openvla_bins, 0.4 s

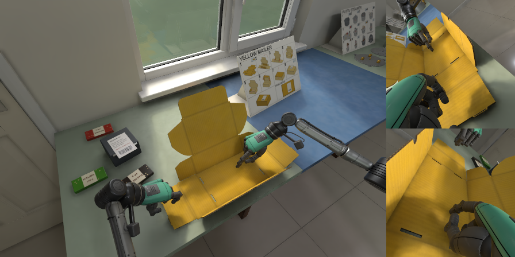R 233 130 824, -9 73 68, -95 13 -27, 0, tips 33 78 94, 29 110 121, 5 40 64, -10 38 59, -22 38 55. L -86 258 664, 11 67 74, -87 42 -26, 22, tips 16 -21 107, 17 -73 108, 6 -43 74, -10 -40 66, -22 -39 60. Base. Camera 679, -2 -71 -70

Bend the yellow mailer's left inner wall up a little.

128 128 128 128 128 128 0 128 128 128 127 129 129 128 128 128 128 128 128 128 128 128 128 143 144 128 128 128 58 128 128 128 128 128 128 128 128 128 128 128 128 128 128 128 128 128 128
